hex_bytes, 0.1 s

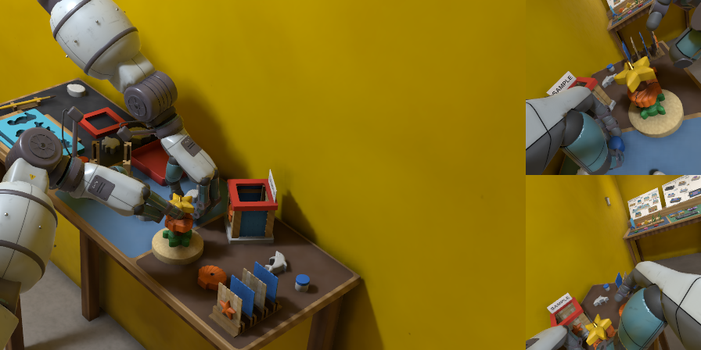R -97 1015 1320, 57 60 57, 71 -1 -70, 52, tips 22 8 153, 21 107 155, 9 54 93. L -41 1135 1460, 0 100 0, -90 0 43, 18, tips 21 -35 153, 33 -75 155, 9 -72 155. Base. Camera 1166, 6 58 81, 100 -10 0

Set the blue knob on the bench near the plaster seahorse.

800800800800800800901800800800800800800800800800800800800800800800FAB800800800800800800800800800800800800
